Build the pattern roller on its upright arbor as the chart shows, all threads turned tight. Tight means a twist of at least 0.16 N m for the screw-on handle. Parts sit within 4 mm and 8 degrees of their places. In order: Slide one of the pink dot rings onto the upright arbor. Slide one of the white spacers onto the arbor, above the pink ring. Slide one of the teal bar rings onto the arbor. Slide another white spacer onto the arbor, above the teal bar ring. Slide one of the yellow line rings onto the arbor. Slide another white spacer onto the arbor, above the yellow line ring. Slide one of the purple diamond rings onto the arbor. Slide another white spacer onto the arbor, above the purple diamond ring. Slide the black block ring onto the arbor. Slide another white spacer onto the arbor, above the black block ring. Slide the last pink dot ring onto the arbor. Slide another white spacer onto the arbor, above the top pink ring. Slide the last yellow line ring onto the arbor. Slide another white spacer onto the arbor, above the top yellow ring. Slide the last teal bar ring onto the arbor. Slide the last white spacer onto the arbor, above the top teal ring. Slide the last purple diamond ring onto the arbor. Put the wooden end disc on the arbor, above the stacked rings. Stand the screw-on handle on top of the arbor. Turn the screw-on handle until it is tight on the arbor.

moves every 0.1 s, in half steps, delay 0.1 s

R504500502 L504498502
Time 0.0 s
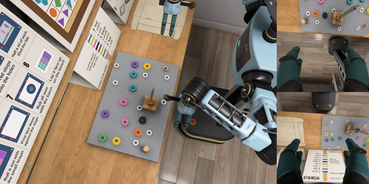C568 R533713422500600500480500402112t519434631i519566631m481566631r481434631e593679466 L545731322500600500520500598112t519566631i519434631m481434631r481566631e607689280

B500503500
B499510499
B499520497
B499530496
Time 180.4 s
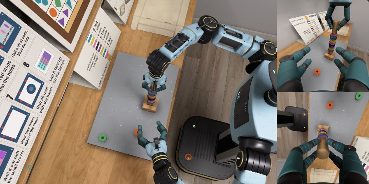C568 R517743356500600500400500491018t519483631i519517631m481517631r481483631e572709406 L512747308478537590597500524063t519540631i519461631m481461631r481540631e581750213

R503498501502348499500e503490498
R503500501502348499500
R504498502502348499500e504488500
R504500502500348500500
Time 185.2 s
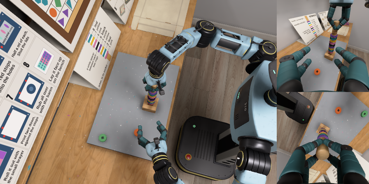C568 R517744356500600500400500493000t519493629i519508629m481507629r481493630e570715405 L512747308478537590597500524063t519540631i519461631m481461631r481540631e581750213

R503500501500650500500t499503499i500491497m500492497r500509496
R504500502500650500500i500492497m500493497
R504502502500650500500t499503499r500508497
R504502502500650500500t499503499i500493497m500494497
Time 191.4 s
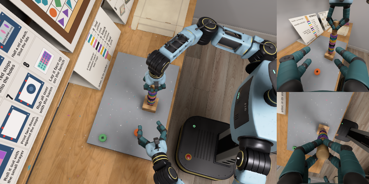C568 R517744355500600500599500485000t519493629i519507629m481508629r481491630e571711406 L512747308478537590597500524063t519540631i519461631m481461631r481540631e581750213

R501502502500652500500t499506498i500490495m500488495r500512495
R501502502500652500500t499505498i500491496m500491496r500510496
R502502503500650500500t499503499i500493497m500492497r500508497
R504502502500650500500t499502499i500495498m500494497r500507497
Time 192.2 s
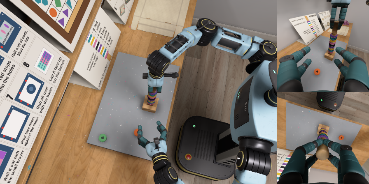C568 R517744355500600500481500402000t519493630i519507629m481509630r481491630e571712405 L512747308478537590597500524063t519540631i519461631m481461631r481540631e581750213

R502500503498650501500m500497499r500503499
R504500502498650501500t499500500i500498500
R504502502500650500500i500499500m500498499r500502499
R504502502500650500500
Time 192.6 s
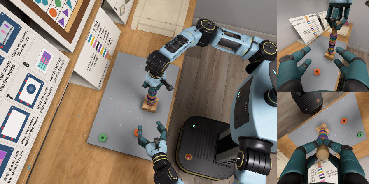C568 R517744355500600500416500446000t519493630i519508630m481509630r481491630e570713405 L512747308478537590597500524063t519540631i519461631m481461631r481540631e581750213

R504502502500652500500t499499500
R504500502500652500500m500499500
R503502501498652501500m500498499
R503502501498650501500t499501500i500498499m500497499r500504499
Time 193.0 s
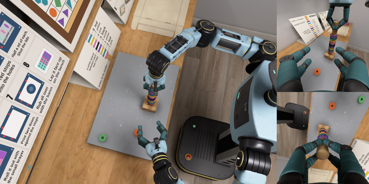C568 R517744356500600500403500523000t519492630i519507630m481509630r481490630e570714405 L512747308478537590597500524063t519540631i519461631m481461631r481540631e581750213

R503500501498650501500t499502499i500497498m500495498r500505498
R504500502500650500500i500496498m500495498r500506498
R503502501500650500500r500505498
R503500501500650500500
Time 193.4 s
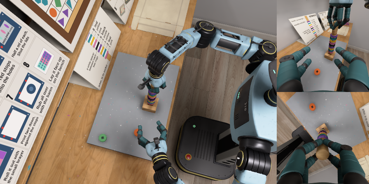C568 R517744356500600500449500586000t519493629i519507629m481509630r481491630e570715404 L512747308478537590597500524063t519540631i519461631m481461631r481540631e581750213

R504500502500650500500t499503499i500495498m500494497r500506497
R504500502500644500500r500507497
R503500501500606500500m500493497
R503500501500562500500
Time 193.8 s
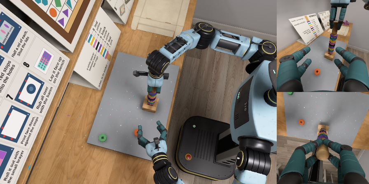C568 R517744356500600500525500597000t519493629i519507629m481509629r481491630e570717404 L512747308478537590597500524063t519540631i519461631m481461631r481540631e581750213

hold
R504500502501510502500
hold
hold
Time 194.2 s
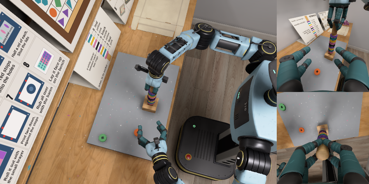C568 R517744355500600500542500591000t519493629i519507629m481509629r481491630e570717404 L512747308478537590597500524063t519540631i519461631m481461631r481540631e581750213

R501500502500500500500
Rm500494498r500506498
hold
hold
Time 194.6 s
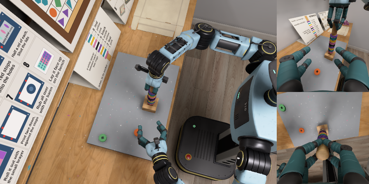C568 R517744355500600500542500591000t519493629i519507629m481509630r481491630e570717404 L512747308478537590597500524063t519540631i519461631m481461631r481540631e581750213

R504498502500498500500t499502499i500496498m500495498
R504496502500488500500t499499500i500499499m500498499r500503499e501484502
R506496501500452500500t499494501i500505501m500504500r500497500e505462509
R504496500500410500500t499491502i500509502m500508501r500493501e513440513
R504496502500376500500t499491502i500509502m500508502r500492501e515442512
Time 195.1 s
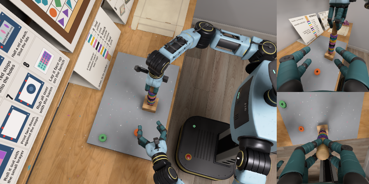C568 R517744355500600500524499597007t519488630i519511630m481512630r481488630e570713405 L512747308478537590597500524063t519540631i519461631m481461631r481540631e581750213

R504498502500360500500t500493501i500508501m500507501r500493501
R502498503498354501500t500497500i500504501m500503501r500497501
R502498503498352501500i500501500m500501500
R503498501500352500500t500501500e499502498
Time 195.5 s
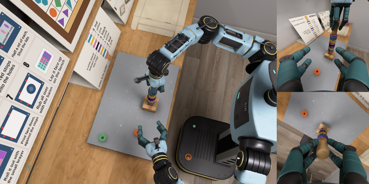C568 R517744355500600500450500587020t518482631i519518631m481518631r481482631e571709406 L512747308478537590597500524063t519540631i519461631m481461631r481540631e581750213

R504498502500350500500r500501500
R503498501500350500500
R503500501500350500500
R503500501500350500500e497502495
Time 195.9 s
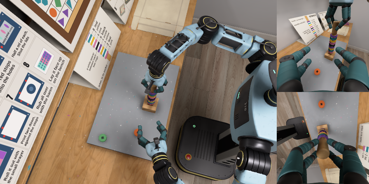C568 R517743355499600500403499525018t518483631i519518631m481517631r481483631e571709406 L512747308478537590597500524063t519540631i519461631m481461631r481540631e581750213

R504500502502350499500e504484500
R504498502502350499500
R504498502500352500500
R503498501500352500500e502496499
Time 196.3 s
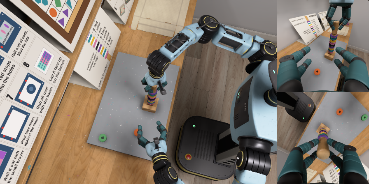C568 R517743355500600500415500448018t518483631i519517631m481517631r481483631e572708406 L512747308478537590597500524063t519540631i519461631m481461631r481540631e581750213

R501500502500352500500
R501500502500350500500
R504500502500350500500
R504500502500350500500
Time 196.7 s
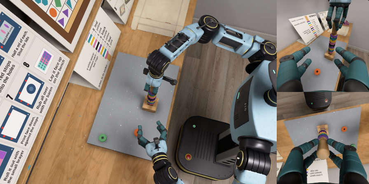C568 R517744355500600500478500402018t518483631i519517631m481517631r481483631e572708406 L512747308478537590597500524063t519540631i519461631m481461631r481540631e581750213

R504498502500350500500e498502497
R503498501500350500500
R503498501503350501500
R503500501501352502500
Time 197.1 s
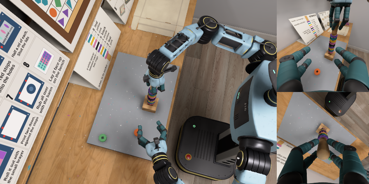C568 R517743355500600500555500416018t518483631i519517631m481517631r481483631e571709406 L512747308478537590597500524063t519540631i519461631m481461631r481540631e581750213

R504500502501358502500e499494498
R504500502500396500500
R504498502500438500500
hold
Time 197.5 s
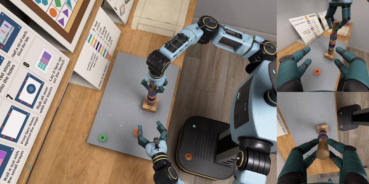C568 R517744356500600500593500464018t518483631i519517631m481517631r481483631e571709406 L512747308478537590597500524063t519540631i519461631m481461631r481540631e581750213

hold
hold
hold
Rt500506500i500495500m500495500r500506500
R503500501500502500500
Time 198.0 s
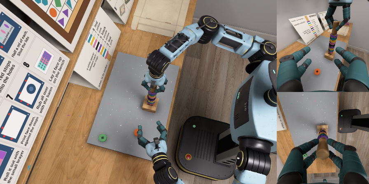C568 R517743355500600500595500468018t518483631i519517631m481517631r481483631e571709406 L512747308478537590597500524063t519540631i519461631m481461631r481540631e581750213

R503500501500506500500i500495500m500495500r500506500
R503500501500514500500t500502499i500498499m500498499r500503499
R504500502500526500500t500506498i500492497m500492497r500509496
R504500502500560500500t500510495i500486493m500486493r500515492
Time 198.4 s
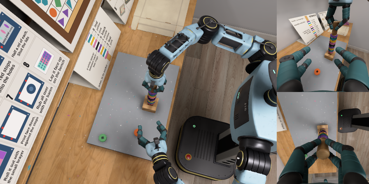C568 R517744355500600500593500464008t518489631i519513631m481513631r481489631e571709406 L512747308478537590597500524063t519540631i519461631m481461631r481540631e581750213

R504500502500594500500t500511495i500484493m500484493r500516492
R504500502500622500500i500487494m500487494r500513494
R504500502500636500500t500507497m500488495
R504500502500642500500
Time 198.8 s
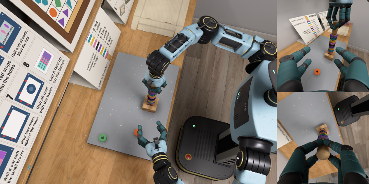C568 R517744355500600500566500425000t519493629i519508629m481508629r481493629e571709406 L512747308478537590597500524063t519540631i519461631m481461631r481540631e581750213

R504500502500644500500i500490496m500490496r500511495
R503502501500644500500t499505498
R503502501500644500500i500491496m500491496r500510496
R503502501500642500500
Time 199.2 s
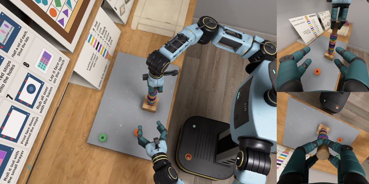C568 R517744355500600500496500400000t519494629i519508629m481508629r481493629e571710406 L512747308478537590597500524063t519540631i519461631m481461631r481540631e581750213

R504500502500642500500t499504499i500492497m500492497r500509497
R504502502500644500500i500493497m500493497
R504502502500640500500r500508497
R504502502498624501500t499503499i500494498m500494498r500507497
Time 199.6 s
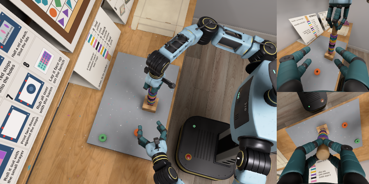C568 R517744355500600500428500431000t519494629i519508629m481508629r481493630e571710406 L512747308478537590597500524063t519540631i519461631m481461631r481540631e581750213

R502502503498604501500t499501500i500495499m500495499r500505498
R502502503498588501500i500497499m500497499r500504499
R501500502500578500500t499500500i500497499m500497499r500503499
R503502501500576500500t499499500i500499499m500498499r500502499
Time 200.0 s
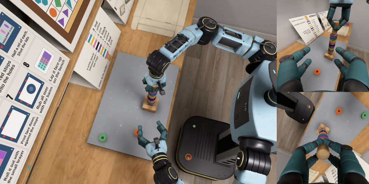C568 R517744355500600500402500481000t519493630i519509630m481509630r481492630e571710406 L512747308478537590597500524063t519540631i519461631m481461631r481540631e581750213

R503502501500574500500i500499500m500499500r500501500
R504500502500574500500i500500501m500500501
R504500502500574500500m500499500
R504502502500574500500i500499500
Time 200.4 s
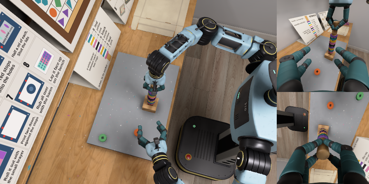C568 R517744355500600500402500521000t519492630i519509630m481510630r481492630e571711406 L512747308478537590597500524063t519540631i519461631m481461631r481540631e581750213

R501502502500574500500
R504502502501574502500t499499501i500501500m500499500r500500499
R504502502501572502500m500499500r500499500
R504500502500560500500
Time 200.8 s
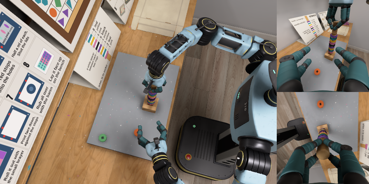C568 R517744355500600500418500557002t519490631i519509630m481511631r481492630e571711406 L512747308478537590597500524063t519540631i519461631m481461631r481540631e581750213

R502500503500546500500t500502500i500502501
R504498502500486500500m500499499
hold
Rt500502499
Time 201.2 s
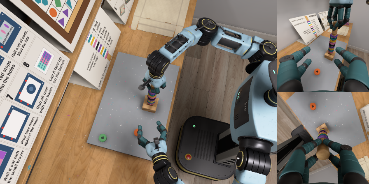C568 R517744355500600500427500569002t519490632i519509630m481511631r481492630e571711406 L512747308478537590597500524063t519540631i519461631m481461631r481540631e581750213

hold
hold
R503500501t500504498i500496498m500495498r500505498
R503502501500502500500t500507497i500490496m500490496r500510496
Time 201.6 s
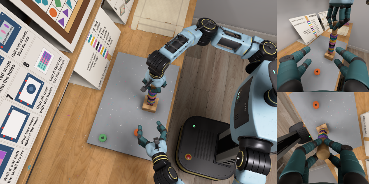C568 R517744355500600501422500562003t519491631i519510631m481511631r481492630e571711406 L512747308478537590597500524063t519540631i519461631m481461631r481540631e581750213

R503502501500506500500t500511495i500485493m500484493r500515493
R504502502500512500500
R504502502500518500500
R504502502500522500500t499507497
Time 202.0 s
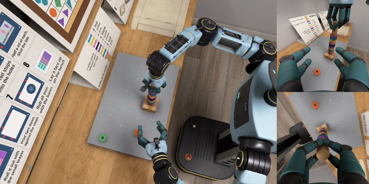C568 R517744355500600501425500566000t520495629i519508630m481508630r481493630e571712405 L512747308478537590597500524063t519540631i519461631m481461631r481540631e581750213

R504500502498522501500
R503500501498522501500i500487494
R503500501500522500500
R503500501500524500500
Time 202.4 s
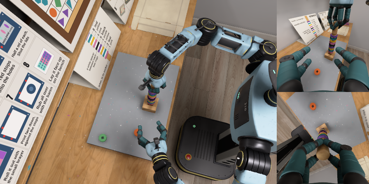C568 R517744355500600500433500574000t520495630i519507630m481508630r481495629e571712406 L512747308478537590597500524063t519540631i519461631m481461631r481540631e581750213

R504502502500522500500
R504500502500518500500
R504498502500498500500
hold
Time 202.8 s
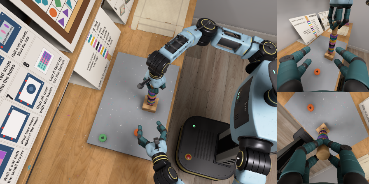C568 R517744355500600500440500580000t520495630i519507630m481508630r481495629e571712406 L512747308478537590597500524063t519540631i519461631m481461631r481540631e581750213

hold
hold
hold
R503500501500504500500
R503500501500510500500e502490499
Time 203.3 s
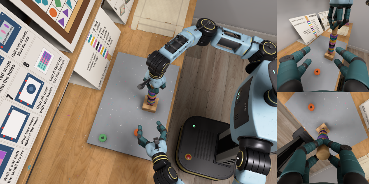C568 R517744355500600500437500578000t520495630i519507630m481508630r481495629e571712406 L512747308478537590597500524063t519540631i519461631m481461631r481540631e581750213

hold
hold
hold
hold
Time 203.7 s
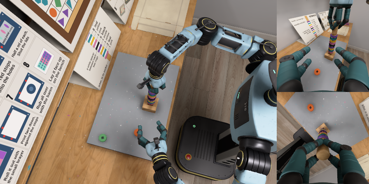C568 R517744355500600500440500580000t520495630i519507630m481508630r481495629e571711406 L512747308478537590597500524063t519540631i519461631m481461631r481540631e581750213

hold
R504498502t499504498i500491496m500490496r500508496
R504496502t499488501i500508500m500507500r500491501e502492499
Rt499472502i500527502m500526501r500471502e502490499
Rt499468502i500534502m500531501r500465502
Rt499472499i500532500m500528500r500466500
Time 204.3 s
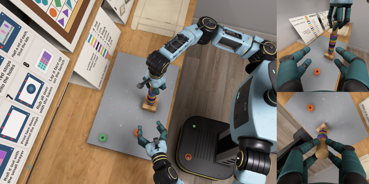C568 R517744355500600500440500580038t519472632i519526632m481526631r481475632e571709406 L512747308478537590597500524063t519540631i519461631m481461631r481540631e581750213

Rt500487499i500517499r500483499
Ri500506499m500507499
Rm500502500r500499500
hold
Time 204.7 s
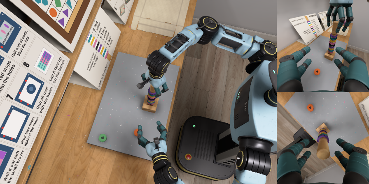C568 R517744355500600500440500580067t519458631i519541631m481541631r481458631e571709406 L512747308478537590597500524063t519540631i519461631m481461631r481540631e581750213

hold
R503480501e504482495
R505460504e509462495
R516436514e515444502
R529426532e530432522
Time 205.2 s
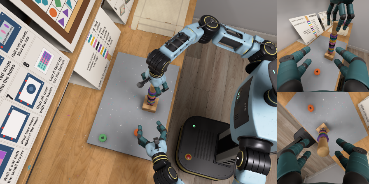C568 R518739356500600501440500580067t519458631i519541631m481541631r481458631e572705406 L512747308478537590597500524063t519540631i519461631m481461631r481540631e581750213

R551436556e544440555
R570458579e555460586
R581484593
R588504601
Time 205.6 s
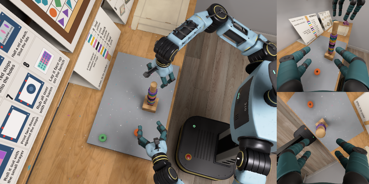C568 R526731365499600500440499580067t519459631i519541631m481541631r481458631e580697417 L512747308478537590597500524063t519540631i519461631m481461631r481540631e581750213

R587518599
R584524594
R574526581
R561522568
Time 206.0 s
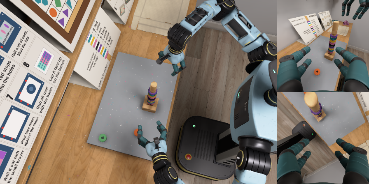C568 R538734380499600500440499580067t519459631i519541631m481541631r481458631e591701432 L512747308478537590597500524063t519540631i519461631m481461631r481540631e581750213

R542516545
hold
R511504510
hold
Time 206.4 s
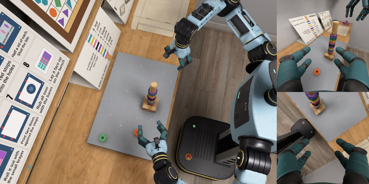C568 R543736386500600500440500580067t519459631i519541631m481541631r481458631e595703437 L512747308478537590597500524063t519540631i519461631m481461631r481540631e581750213

hold
hold
hold
hold
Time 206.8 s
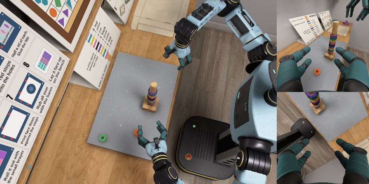C568 R543737386500600500440500580067t519459631i519541631m481541631r481458631e595703437 L512747308478537590597500524063t519540631i519461631m481461631r481540631e581750213

hold
hold
hold
hold
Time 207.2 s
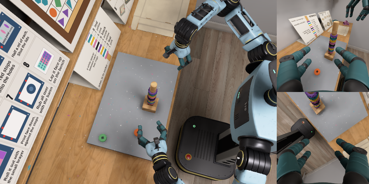C568 R543737386500600500440500580067t519459631i519541631m481541631r481458631e595703437 L512747308478537590597500524063t519540631i519461631m481461631r481540631e581750213

done
